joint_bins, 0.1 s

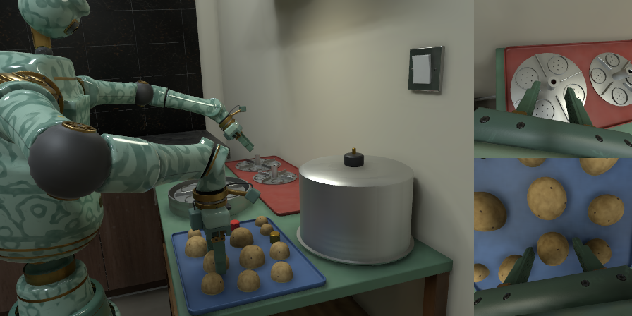R joints 72 71 -84 119 100 -92 77, 398 -331 22, 1 0 -100, 0 -100 0, 66. L joints 93 48 -104 60 116 -39 -6, 704 384 85, 60 -22 -77, -35 -94 0, 44. Torso joints 299. Base. Camera 279 -996 399, 25 94 -24, 96 -27 -6

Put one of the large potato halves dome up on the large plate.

128 128 128 128 128 128 128 61 128 128 128 128 128 128 128 101 128 128 128 128
